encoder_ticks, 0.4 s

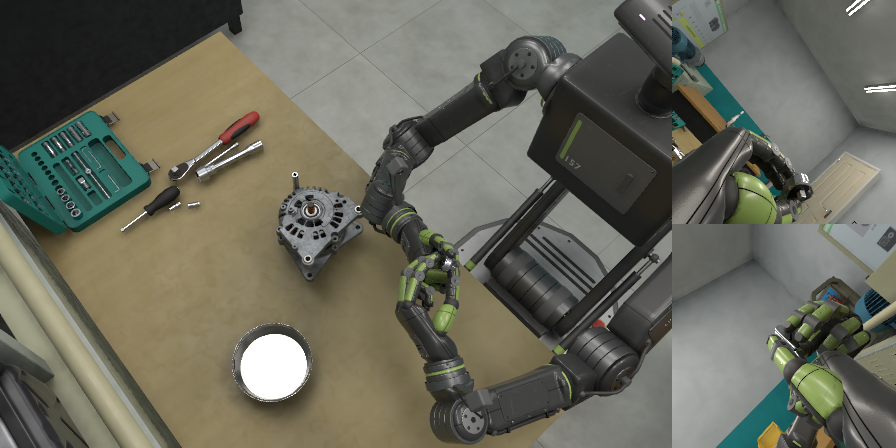R joints 34 24 -23 108 118 -45 23, 423 0 1050, -46 88 11, 85 41 32, 0, tips 69 92 81, 23 42 63, 5 44 60, -12 43 51, -28 43 58. L joints 64 3 -25 51 134 -90 16, 485 -25 1096, -88 -45 18, -48 84 -26, 15, tips 15 -33 125, 24 -62 126, 6 -63 125, -10 -40 66, -22 -39 60. Torso joints 297. Camera 855 181 1968, -30 -37 -88, -76 65 -1
2432,2322,1782,3273,3390,1535,2310,0,69,92,81,23,42,63,5,44,60,-12,43,51,-28,43,58,2779,2081,1762,2631,3576,1026,2232,15,15,-33,125,24,-62,126,6,-63,125,-10,-40,66,-22,-39,60,297

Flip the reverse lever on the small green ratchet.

2433,2323,1782,3273,3390,1535,2310,0,65,95,79,23,42,60,5,45,58,-13,43,47,-29,43,57,2780,2081,1762,2631,3576,1026,2232,0,17,-55,117,22,-48,122,6,-51,121,-10,-40,63,-21,-39,58,297
